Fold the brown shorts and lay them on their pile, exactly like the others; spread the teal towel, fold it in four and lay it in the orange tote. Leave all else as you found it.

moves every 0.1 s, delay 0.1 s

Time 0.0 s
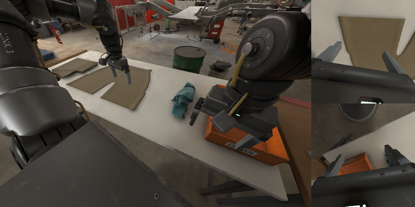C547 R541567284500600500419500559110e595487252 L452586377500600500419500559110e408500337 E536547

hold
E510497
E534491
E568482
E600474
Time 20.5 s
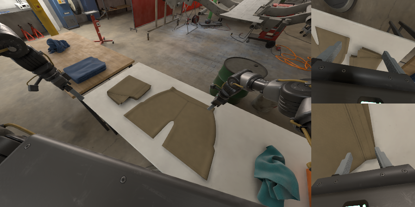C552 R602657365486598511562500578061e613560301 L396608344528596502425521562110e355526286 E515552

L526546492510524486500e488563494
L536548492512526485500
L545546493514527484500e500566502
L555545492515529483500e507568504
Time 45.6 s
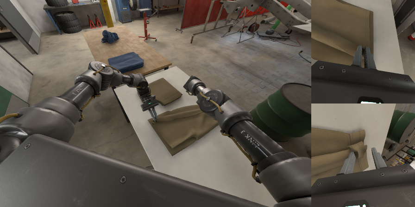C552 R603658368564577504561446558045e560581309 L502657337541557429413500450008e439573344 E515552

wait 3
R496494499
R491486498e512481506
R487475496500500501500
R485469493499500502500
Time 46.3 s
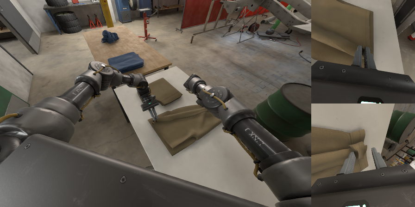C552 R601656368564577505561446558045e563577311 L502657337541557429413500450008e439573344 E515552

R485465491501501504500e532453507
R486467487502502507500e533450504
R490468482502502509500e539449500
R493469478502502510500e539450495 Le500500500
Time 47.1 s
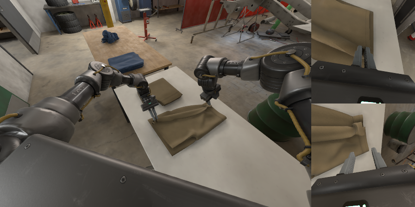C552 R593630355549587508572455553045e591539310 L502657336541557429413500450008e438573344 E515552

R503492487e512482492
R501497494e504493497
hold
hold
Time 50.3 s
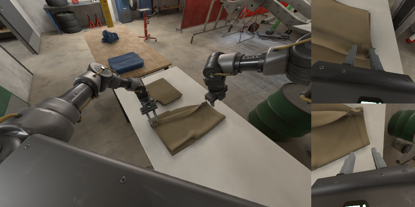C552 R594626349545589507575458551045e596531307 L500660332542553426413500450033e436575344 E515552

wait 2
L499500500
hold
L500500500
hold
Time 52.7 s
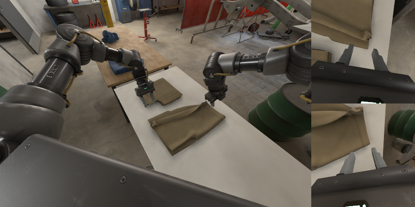C552 R594626350545589508575458551045e596531307 L492634350528582450413500450050e430542346 E515552

R500504501501500503495
R500510501503500506484
R500517502505500510500
R499523504506500513476
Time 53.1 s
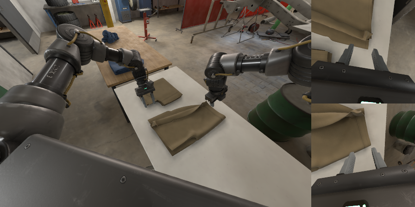C552 R594628350541591509576460551042e599532306 L492634350528582450413500450050e431542346 E515552

R498526505507500514500
R496527506507499515490
R494528506507499515500
R494528506507500514493
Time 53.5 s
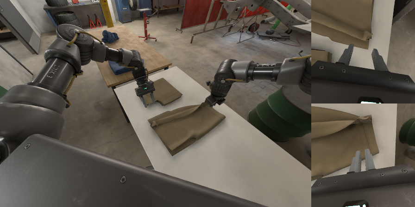C552 R593636351527595516582469548012e610538302 L492634350528582450413500450050e430542346 E515552

R494529506506500513500
R495530507505500511500
R494533507504500507500
R492533507
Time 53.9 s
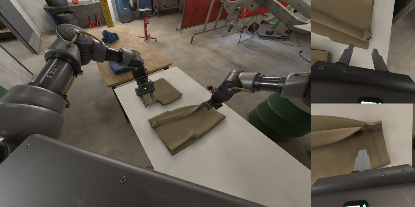C552 R591649354507597525587482546000e619549298 L492634350528582450413500450050e430542346 E515552

R492528506
R493521504e487513508
R497511502e492505505
Re497501502
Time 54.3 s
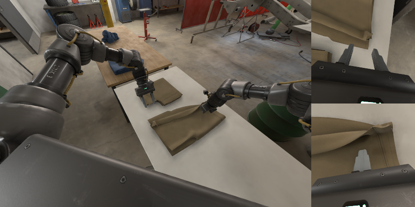C552 R588661357505596526587483546000e616557299 L492635350528582450413500450050e430542346 E515552

hold
hold
L500499500
R497499501
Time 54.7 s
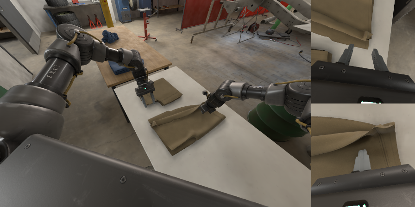C552 R588662357505596527587483546000e615557300 L492634350528582450413500450050e430542346 E515552

R494500502
R489500505
R484500506
R480500507
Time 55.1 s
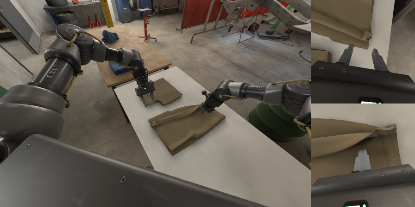C552 R586662358505596527587483546000e613558301 L492634350528582450413500450050e430542346 E515552

R480501507
R479500507
R480500506
R480500505500499500500
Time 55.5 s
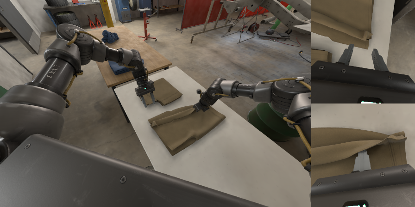C552 R578662361505596527587483546000e607559304 L492634350528582450413500450050e430542346 E515552

R479500504499499501500
R479499503499499503500
R478499503499499505500
R477500502499499505500
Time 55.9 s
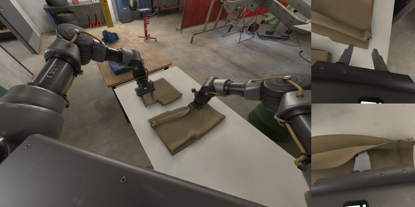C552 R570662362503597526587484547000e601560307 L492634350528582450413500450050e430542346 E515552

R477500501499499505500
R477500500499499505500
R477499500499499506500
R478499501499498506500
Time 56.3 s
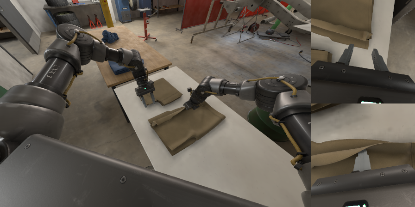C552 R561662363496597524587491548000e598561308 L492634350528582450413500450050e430542346 E515552

R478499501499498506500
R477499501499499505500
R476499501
R476499501
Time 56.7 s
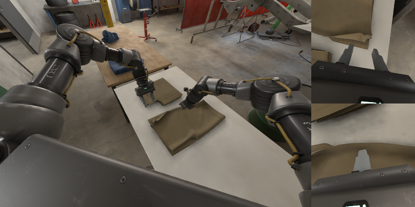C552 R552662363488597523587499550000e596563309 L492634350528582450413500450050e430542346 E515552

R475499501
R475499501
R476498501
R479497502
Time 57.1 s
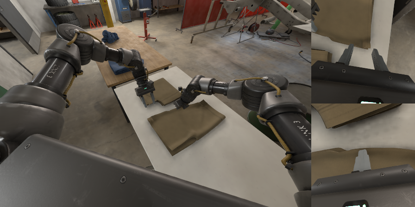C552 R541661364487597522587500550000e589564311 L492634350528582450413500450050e430542346 E515552

R482497502
R485496502
R489494501
R491490501
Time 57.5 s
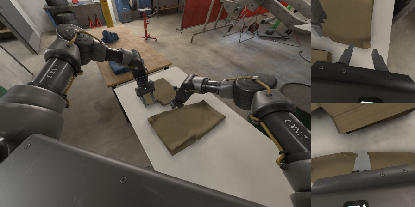C552 R534660365487597522587500550000e582564312 L492634350528582450413500450050e430542346 E515552

R493485501
R494480502
R495475502
R496477501
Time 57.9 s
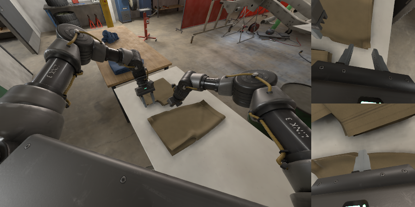C552 R530655365487597523587500550000e581560313 L492634350528582450413500450050e430542346 E515552

R498480501
R499487500
hold
hold
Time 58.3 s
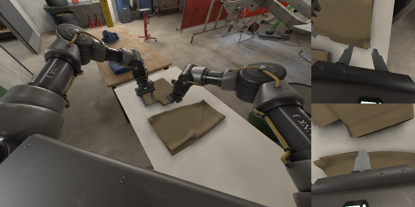C552 R529647366487597522587500550000e581555313 L492634350528582450413500450050e430542346 E515552

hold
B500500501
B497500506
B493500516
B487500529
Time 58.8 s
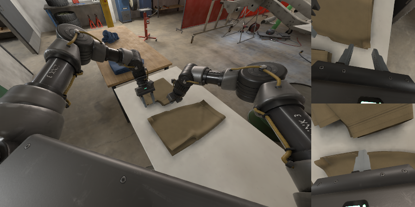C552 R529647365487597522587500550000e581555313 L492634350528582450413500450050e430542346 E515552

L497499498 B482499541
R497498499 B477499552
B473499559
L499499499 B469498566
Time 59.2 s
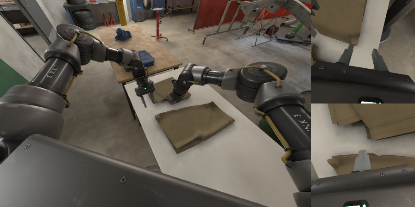C552 R529647365487597522587500550000e580555313 L492634350528582450413499450050e430542346 E515552

R500500499 B467498574
B465497579
B463497581
R499499499500499500500 L499500499 B463497581
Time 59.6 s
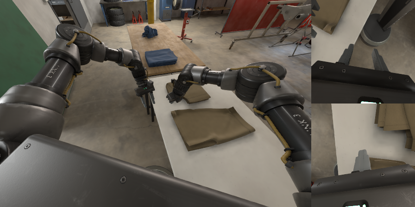C552 R529647366487597522587500550000e580555313 L492634350528582450413500450050e430542346 E515552

B464497578
R501499499 B465497576
B466498572
B470498564
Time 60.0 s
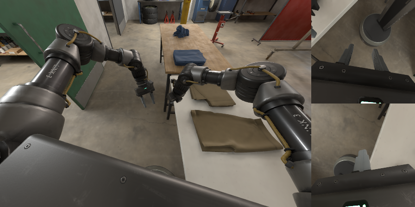C552 R529647366487597522586500550000e578555313 L492634350529582450413500450050e426542342 E515552

R501500500 B474498557
B478499549
L502500501 B482499538
R503500500 B488499527
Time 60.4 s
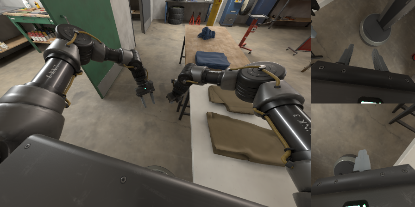C552 R529646366487597522586500551000e581555313 L492634350529582450413500450050e430542346 E515552

B493499516
R503500501500501500500 L503500501 B500500506
B509500501
B520500500
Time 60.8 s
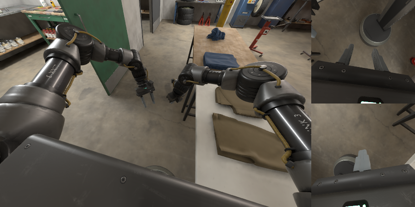C552 R529646366487597522586500550000e581555314 L492634350529582450413500450050e431542347 E515552

R501502502 L500502502500500500500 B530500501
L500502503 B540500502
B549500502
B556500502
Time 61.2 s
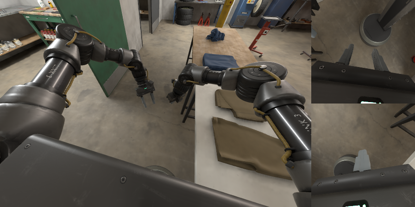C552 R529646366487597523587500550000e581555314 L492634350529582451413500450050e430542347 E515552

B561500501
B564500501
B566500500
B566500500
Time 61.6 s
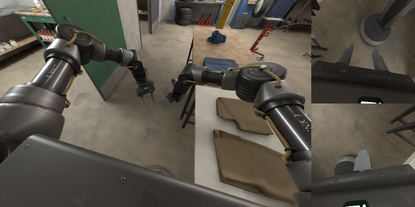C552 R529647366487597522587500550000e582555316 L492634350529582450413500450050e431542349 E515552

B564500499
B559500499
B553500499
B545500500
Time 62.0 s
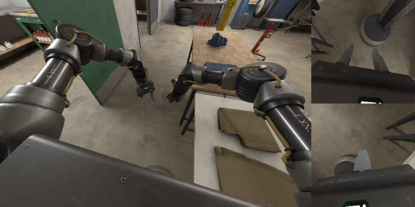C552 R529647365487597522587500550000e581555315 L492634350529582450413500450050e431542349 E515552

B536500500
B527500500
B515500500
hold
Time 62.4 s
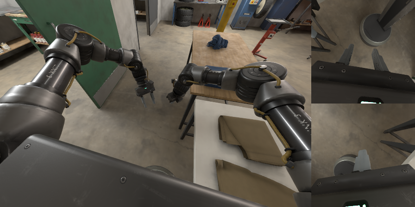C552 R529647365487597522587500550000e581555313 L492634350529582450413500450050e430542346 E515552

hold
hold
hold
hold
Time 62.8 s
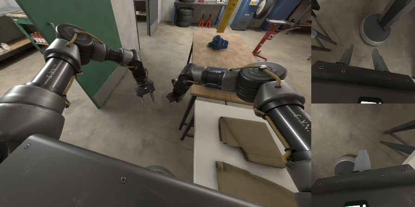C552 R529646366487597522587500550000e581555314 L492634350529582450413500450050e430542347 E515552

hold
hold
hold
hold
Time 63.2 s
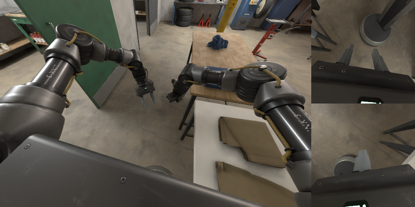C552 R529647365487597522587500550000e581555313 L492634350529582450413500450050e430542346 E515552

B501500497
B502500492
B503500485
B504500477
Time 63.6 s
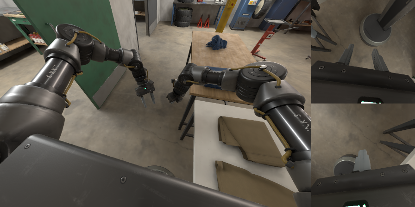C552 R530646366487597522587500550000e581555313 L492634350529582450413500450050e431542347 E515552

B506500470
R502500499 L502500500 B508500463
L502500500 B509500457
B511500450
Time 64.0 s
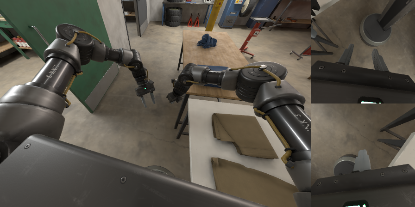C552 R530646366487597522587500550000e583555312 L492634350529582450413500450050e432542348 E515552

R501500500 B512499445
B513499440
L501500500 B513499435
B514499431
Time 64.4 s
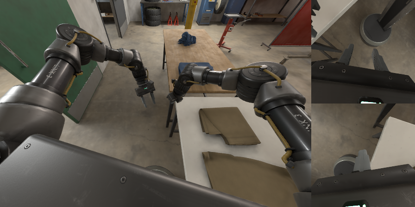C552 R530647365487597522587500550000e581555313 L493634350529582450413500450050e431542346 E515552

B516499426
B517499421
R502500500 L502500500 B517499420
B517498415
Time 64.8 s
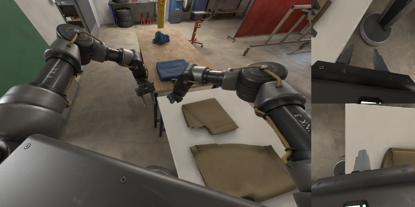C552 R530646366487597522587500550000e584555312 L493634350529582450413500450050e434542349 E515552

B518498414
B518498414
B519498413
R500500500 B519498413
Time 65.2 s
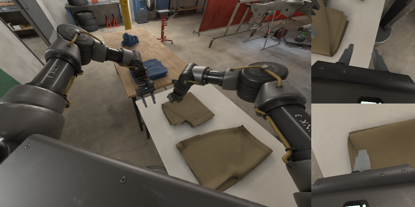C552 R530646365487597522587500550000e581555313 L493634350529582450413500450050e431542346 E515552

B519498413
B518498413
B517498416
B517498418
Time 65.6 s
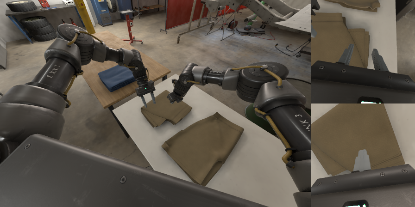C552 R530647365487597522587500550000e585555311 L493634350529582450413500450050e435542349 E515552

B517498421
B516498424
B515498429
B514498432
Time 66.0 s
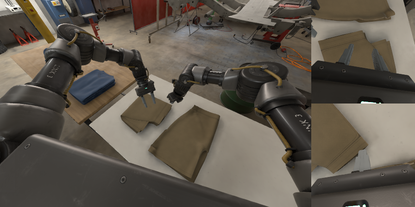C552 R530647365487597522587500550000e584555311 L493634350529582450413500450050e434542349 E515552

B513499438
B512499443
R498499499 L498499499 B511499447
B509499453
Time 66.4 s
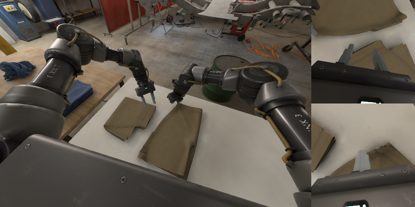C552 R530647365487597522587500550000e581555313 L493634350528582450413500450050e430542346 E515552

R499500500 B508499459
B507499466
B505499472
L499500500 B504499479
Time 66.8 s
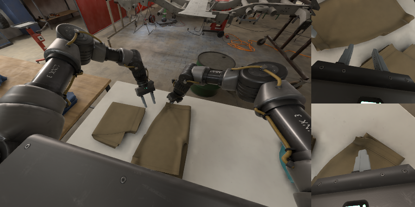C552 R530647366487597522587500550000e581555313 L493634350528582450413500450050e430542346 E515552

R498499500 B502499486
L498500499
hold
hold
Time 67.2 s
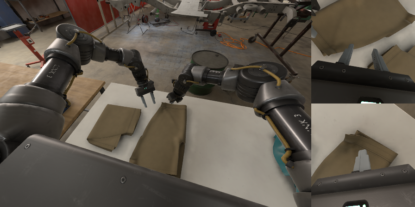C552 R529647366487597522587500550000e580555313 L492634350528582450413500450050e430542346 E515552

hold
hold
B500500500 E499500
E490509
